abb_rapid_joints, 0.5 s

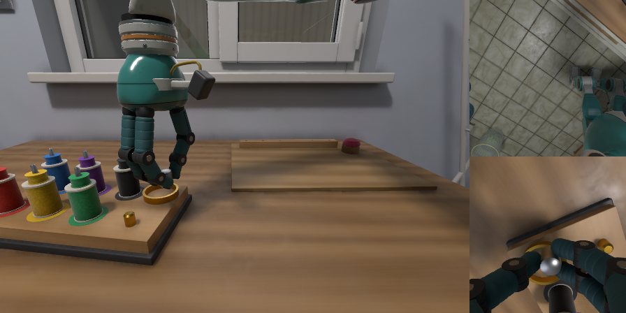R joints 107 61 -79 116 90 -82 -38, 445 -121 76, 0 0 -100, -46 89 0, 8, tips 0 -14 145, 12 11 147, -12 13 147. L joints 29 142 20 78 -40 115 -74, 369 380 479, 0 0 -100, 0 -100 0, 126, tips 0 75 145, 12 -74 147, -12 -74 147. Torso joints 389. Base. Head -34 20. Camera 173 -52 195, 78 -53 -34, -56 -83 0
T_ROB_R: MoveAbsJ [107.3,61.1,-78.9,116.4,90.4,-82.5,-38.4], vmax, fine, tool0;
T_ROB_R: g_MoveTo 8.4;
T_ROB_R: Set_thumb [0.0,-13.6,145.1];
T_ROB_R: Set_index [11.5,11.0,146.7];
T_ROB_R: Set_middle [-11.5,12.8,146.8];
T_ROB_L: MoveAbsJ [28.8,142.4,20.4,77.5,-39.8,114.5,-73.8], vmax, fine, tool0;
T_ROB_L: g_MoveTo 126.1;
T_ROB_L: Set_thumb [0.0,75.1,145.4];
T_ROB_L: Set_index [11.5,-74.1,146.5];
T_ROB_L: Set_middle [-11.5,-74.1,146.5];
Set_torso [389.3];
Set_base [0.0,0.0,0.0];
Set_head [-34.0,19.9];

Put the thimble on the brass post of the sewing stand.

T_ROB_R: MoveAbsJ [109.6,50.3,-78.1,113.9,90.1,-84.3,-29.9], vmax, fine, tool0;
T_ROB_R: g_MoveTo 0.0;
T_ROB_R: Set_thumb [0.0,-7.5,142.3];
T_ROB_R: Set_index [11.5,6.6,144.8];
T_ROB_R: Set_middle [-11.5,6.8,144.8];
T_ROB_L: MoveAbsJ [28.8,142.4,20.4,77.5,-39.7,114.5,-73.8], vmax, fine, tool0;
Set_base [0.0,-0.1,0.0];
Set_head [-33.9,19.9];
